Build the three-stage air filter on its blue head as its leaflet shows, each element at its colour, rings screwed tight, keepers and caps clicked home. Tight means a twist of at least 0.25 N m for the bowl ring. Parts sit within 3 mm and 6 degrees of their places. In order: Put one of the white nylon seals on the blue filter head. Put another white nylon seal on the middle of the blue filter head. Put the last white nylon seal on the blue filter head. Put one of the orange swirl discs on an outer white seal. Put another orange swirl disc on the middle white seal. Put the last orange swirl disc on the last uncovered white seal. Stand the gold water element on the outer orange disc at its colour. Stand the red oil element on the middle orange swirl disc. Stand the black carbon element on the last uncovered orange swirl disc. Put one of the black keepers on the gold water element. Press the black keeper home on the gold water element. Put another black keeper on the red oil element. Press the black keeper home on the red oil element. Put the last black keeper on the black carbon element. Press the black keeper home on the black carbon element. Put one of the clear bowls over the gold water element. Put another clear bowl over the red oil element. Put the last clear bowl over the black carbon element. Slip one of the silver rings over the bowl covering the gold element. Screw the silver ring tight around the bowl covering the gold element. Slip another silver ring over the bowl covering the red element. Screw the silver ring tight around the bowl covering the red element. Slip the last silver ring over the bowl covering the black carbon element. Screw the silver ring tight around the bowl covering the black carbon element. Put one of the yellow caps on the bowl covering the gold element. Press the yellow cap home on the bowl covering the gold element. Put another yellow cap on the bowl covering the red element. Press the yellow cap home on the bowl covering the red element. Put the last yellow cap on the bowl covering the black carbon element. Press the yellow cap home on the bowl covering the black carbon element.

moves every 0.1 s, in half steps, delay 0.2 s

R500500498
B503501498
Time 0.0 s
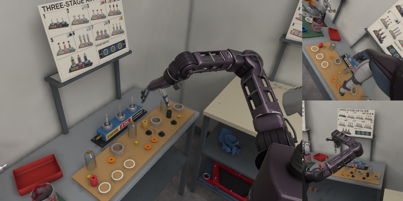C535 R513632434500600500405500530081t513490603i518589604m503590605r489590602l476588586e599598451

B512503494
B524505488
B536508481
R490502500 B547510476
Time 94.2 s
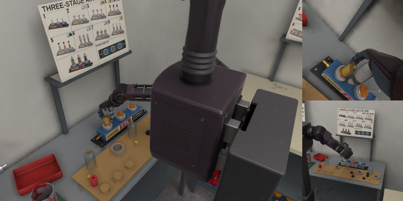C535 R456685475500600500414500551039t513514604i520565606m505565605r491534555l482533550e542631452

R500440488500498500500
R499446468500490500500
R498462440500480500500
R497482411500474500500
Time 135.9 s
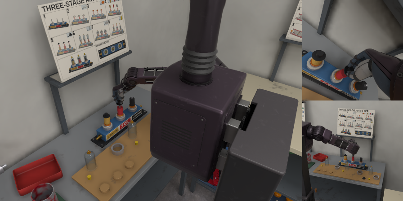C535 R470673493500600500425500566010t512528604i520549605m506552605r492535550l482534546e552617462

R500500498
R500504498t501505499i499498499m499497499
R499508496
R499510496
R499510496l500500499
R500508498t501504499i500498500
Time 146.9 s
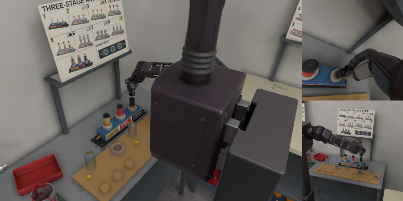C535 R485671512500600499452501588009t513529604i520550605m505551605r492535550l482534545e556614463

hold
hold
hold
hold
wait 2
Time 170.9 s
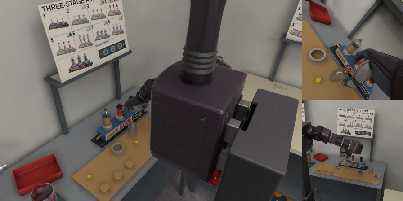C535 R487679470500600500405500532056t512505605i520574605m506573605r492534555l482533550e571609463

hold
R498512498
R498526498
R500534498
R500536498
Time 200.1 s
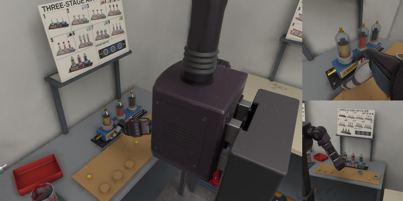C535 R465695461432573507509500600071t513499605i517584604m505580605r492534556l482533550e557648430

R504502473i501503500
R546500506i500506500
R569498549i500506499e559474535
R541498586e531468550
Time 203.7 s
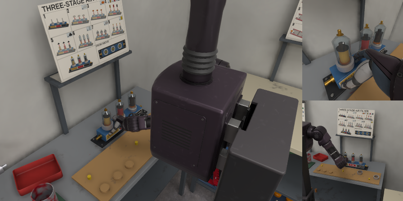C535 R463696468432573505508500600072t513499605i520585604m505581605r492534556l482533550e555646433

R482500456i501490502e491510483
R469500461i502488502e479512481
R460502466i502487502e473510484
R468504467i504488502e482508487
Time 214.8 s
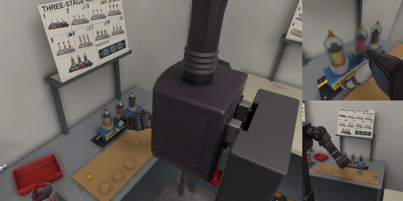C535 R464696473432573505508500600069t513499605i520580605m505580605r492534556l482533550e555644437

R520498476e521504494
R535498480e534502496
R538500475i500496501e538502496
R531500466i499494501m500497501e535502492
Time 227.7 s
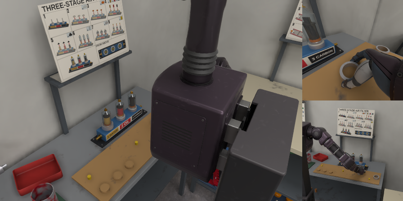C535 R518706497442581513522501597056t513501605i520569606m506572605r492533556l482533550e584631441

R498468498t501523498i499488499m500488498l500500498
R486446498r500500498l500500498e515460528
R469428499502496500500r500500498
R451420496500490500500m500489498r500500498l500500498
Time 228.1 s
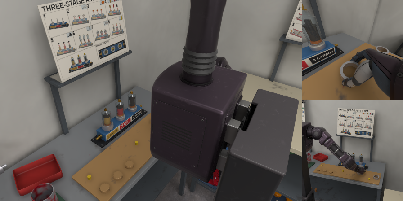C535 R517703497442581513522501597052t513504605i520568605m505569605r492533553l482533548e585629441

R434420495500488500500
R422422495500486500500r500500498l500501498
R418422496500486500500
R416422496500486500500
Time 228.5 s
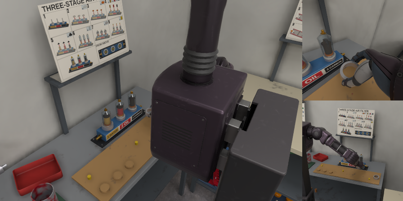C535 R509688496442581510518500598052t513504605i520568605m505569605r492533551l482533545e585620449

R416422496500486500500t500522498r500501498l500501499e461478535
R418424496500484500500
R418424496500484500500
R420432495500486500500
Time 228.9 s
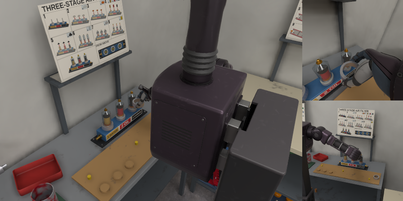C535 R492672496441581505508500600052t513504605i520568605m505569605r492533549l482534544e578616456

R426450494500488500500r499501499l500500499
R440482494500490500500
R459516497500492500500
R479540497
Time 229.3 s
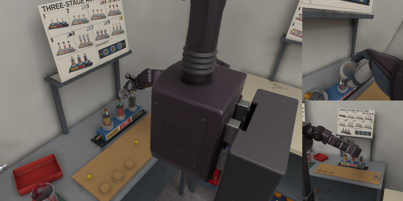C535 R476659495442581499498500600052t512504605i520568605m505569605r492534548l482535543e568616460

R493544497500498502500
R500534498
R502516498
hold
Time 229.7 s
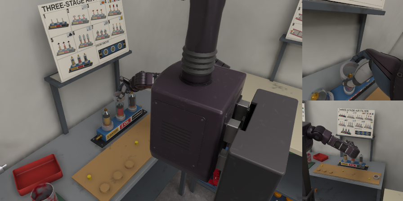C535 R470665495442581496494500600052t512504605i520568605m505569605r491535547l482535543e563621458

hold
hold
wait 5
R500508498499500496500
R497516496499500494500
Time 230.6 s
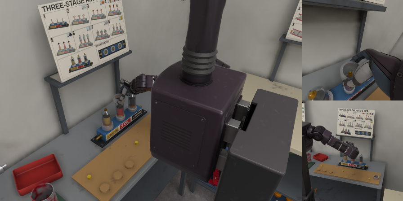C535 R470667495441581496494500600052t512504605i520568605m505569605r491535547l482535543e563622458

R497524496
R497528496500500498500
R500532498
R500530498
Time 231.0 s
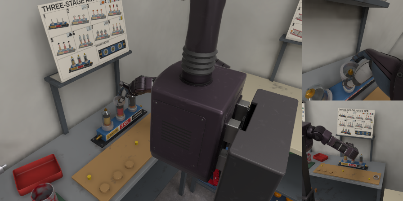C535 R470670495443582496494501600052t512504605i520568605m505569605r491535547l482535543e561623457

R500534498e493510493
R502538498t502522498r500501500
R500544498
R499550496
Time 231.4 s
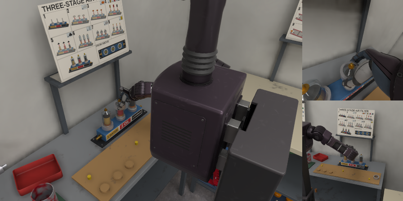C535 R470678495444583496494501600052t512504605i520568605m505569605r491535547l482535543e560626455

R500546498
R500538498
R502522498
hold
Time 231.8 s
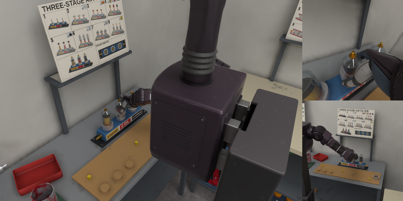C535 R470688495444583496494501600052t513504605i520568605m505569605r491536547l482535543e557630452

hold
hold
R498500498
R498504498
R500508498
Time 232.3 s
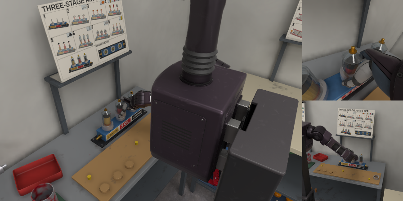C535 R470690495444583496494501600052t513504605i520568605m505569605r491536547l482535543e556632451

R500508498
R500508498
R499508496
R500508498
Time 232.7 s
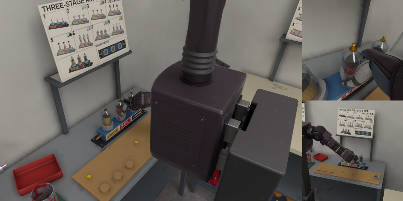C535 R470692495444583496494501600052t513504605i520568605m505569605r491536547l482535543e556633450

R500510498
R500506498
R500502498t500523498
hold
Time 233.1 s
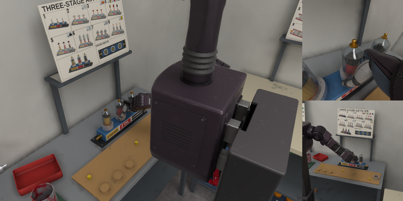C535 R470694494444583496494501600052t513504605i520568605m505569605r491536547l482535543e555633450

hold
R500500498500516500500t501533494i498485497m500485496
R499500496500530500500t502537492i498482496m500483495
R499500496500538500500t502538491m500482495e480524475
R499500496500538500500t502529496i499486498m500486497
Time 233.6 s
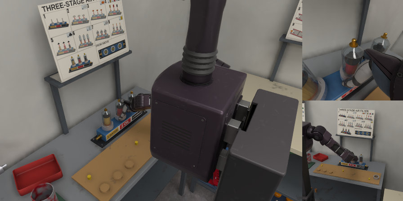C535 R470694494443582498498501600052t512504605i520567605m505569605r491536547l482535543e554635449

R499500496500526500500t500510500i500495500m500495499
Rt500499500i500501500m500501500
R500500498t500497500i499503500m500503500
Rt501495500i499505500m500505500
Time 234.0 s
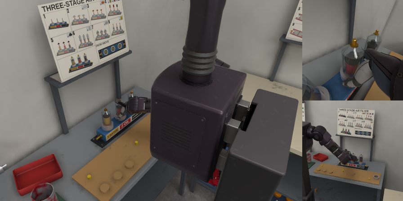C535 R470694494444582510520501598051t512504604i520567605m506569605r491536547l482535543e551639444

R500500498t501492500i499514500m499512500r500500503l500499503
Rt501494500i500511500m499510500r500499503
Rt500499500m499506500r500498506l501498505
R500500498500498502500t500503500i501501500m500501500r500500503l500499502
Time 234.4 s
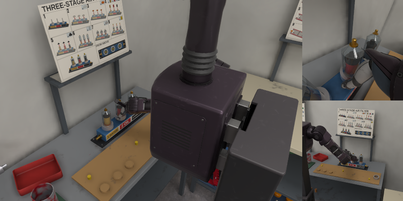C535 R470694494445582511522501597064t512498604i519574606m506575605r491536548l482535543e550639444

R499502496503492508500r500500503
R499506496505486515500r500500502l500500501
R501508496503482520500r500500502
R503508493503482520500
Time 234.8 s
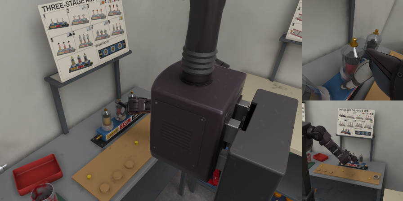C535 R470694494443581511520501598071t513498604i520581606m505581605r492535552l482533547e551639443

R505504483502488514500r500500502l501500501
R509502472l500500501
R522498476l500500501
R531498481l500500502
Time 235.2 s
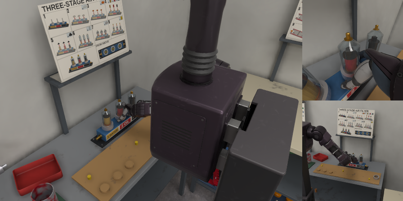C535 R470696493432573505509501600070t513498604i520581606m505581605r492535554l482533548e556640442

R534498476i499496500m500497500e538494498
R530498471i499494500
R522500464m500499500
R511500458i500492501
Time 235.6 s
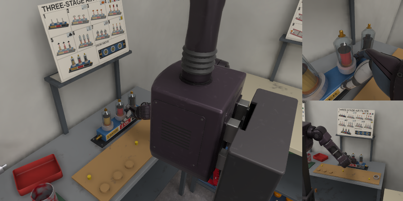C535 R475696489432573505508501600073t513498604i521585605m505582605r492534556l482533550e562640440

R497500456i500492501
R482500456i501491502
R467500463500498500500i502490502
R458502469i502490502
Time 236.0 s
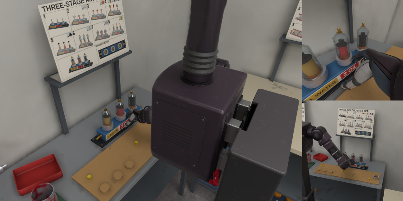C535 R479695482432573506509500600072t513498604i518585604m505580605r492534556l482533550e567641437

R469502471i504494501
R502502473i502501500e512500498
R546500506i501505500e541482513
R569498549i500506500e547466529
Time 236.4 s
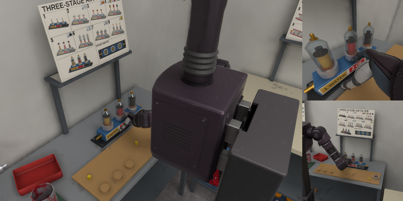C535 R473695475432573506509500600067t513498604i519575606m505580605r492534556l482533550e564644434

R541498584e513466540
R492500599e467476546
R438500575
R413500535
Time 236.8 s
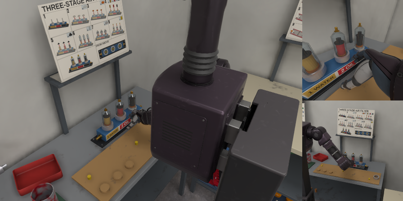C535 R483695483432573505508500600070t513498604i520580606m505580605r492534556l482533550e570639438

R438498494
R484496476
R520498474
R533498480
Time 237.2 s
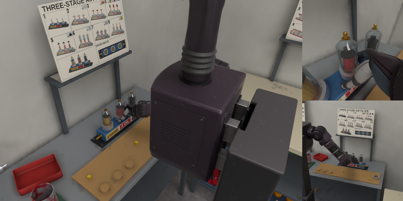C535 R471696493432573505508500600070t513498604i520581606m505580605r492534556l482533550e556640442

R534498476i499496500
R531498468i499494500
R522498462i499492501e531498491
R511498458i500491501
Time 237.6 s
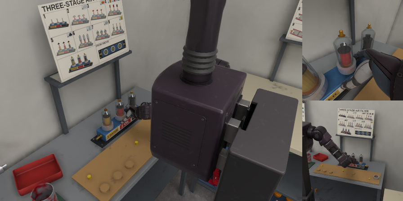C535 R475696489432573505508500600073t513498604i520586605m505581605r492534556l482533550e562640441

R497500456
R482500456i501491502
R469500461i502490502
R460500468i503488503
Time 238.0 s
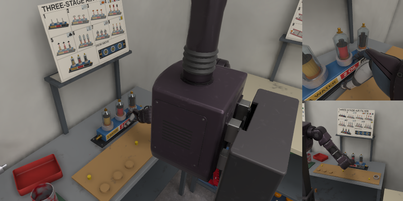C535 R479695482432573506509500600072t513498604i518585604m505580605r492534556l482533550e567641438

R468502467
R500504474i503498501
R546500506i501504499e540482511
R571498549i500506499e550466532
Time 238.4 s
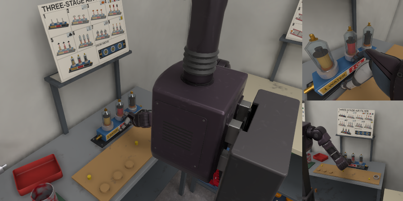C535 R473695475432573506509500600067t513498604i519574606m505580605r492534556l482533550e564644434

R543498586i499506499e516466544
R492500599e467478544
R437500573e424496533
R410500533e411508515
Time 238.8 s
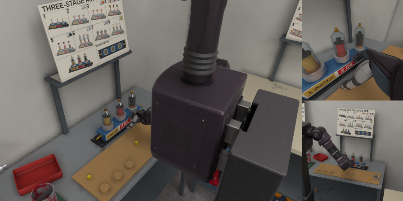C535 R483696483432573505508500600069t513498604i520579606m505580605r492534556l482533550e570639439

R436498495
R486496476
R522498476
R535498480
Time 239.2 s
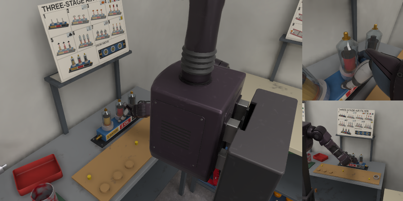C535 R470696493432573505508500600070t513498604i520580605m505580605r492534556l482533550e556639443

R534498476i500496501
R529498469i500494501
R520500462i500493501
R511500458i500492501
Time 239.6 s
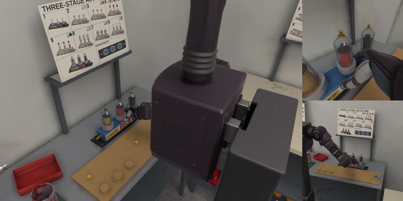C535 R475696490432573505508500600072t513498604i520585605m505581605r492534556l482533550e562640441

R497500456i500491501e510506488
R482498456i501490502
R469500463i502488502
R460502466i503487502
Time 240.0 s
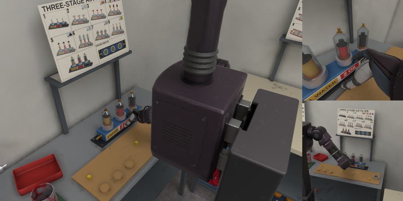C535 R479695482432573506509500600073t513498604i518586604m505580605r492534556l482533550e567641438

R466504465i504488502
R496504474i503499501
R544500507i501505500
R571498549i500507499e549466528
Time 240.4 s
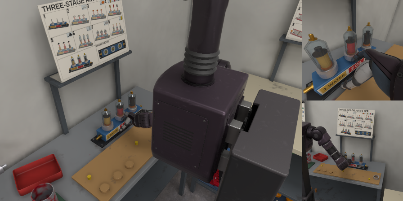C535 R474696475432573506509500600066t513498604i519574606m505580605r492534556l482533550e564644435

R545498586e516464544
R492500599e467476546
R437500571e426496533
R410498533
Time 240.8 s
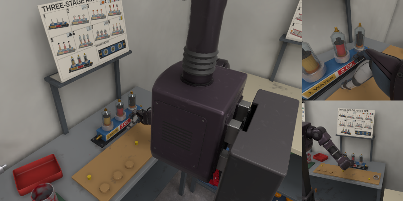C535 R483696483432573505508500600069t513498604i520580605m505580605r492534556l482533550e570639439

R437496496
R482496477
R507498479
R506500489
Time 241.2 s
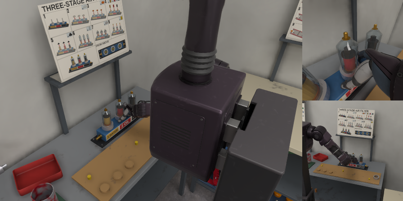C535 R470696493432573505508500600070t513498604i520580605m505580605r492534556l482533550e556639443

hold
Ri500496501
Rm500496500
R507498491i499495501
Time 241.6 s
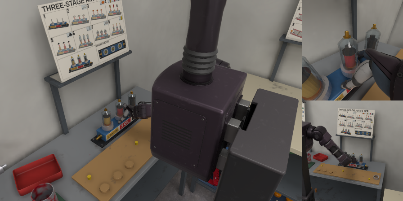C535 R471696491432573506508500600073t513498604i520583605m505583605r492534556l482533550e557640442

R522498488i499494501m500495500
R533500480m500494500
R534498472i499493502m500495501
R526498463i500492502
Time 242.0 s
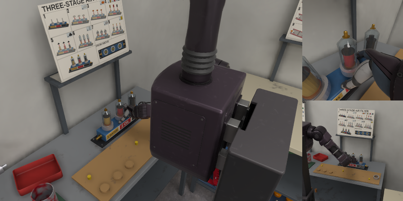C535 R473696490432573506509500600073t513498604i520584605m505582605r492534556l482533550e559640442

R517500459i500490502m500501500
R503500457i500489502m500502500e516504487
R488500455i501489502m500503500e504508489
R475500460i502489501m500502500
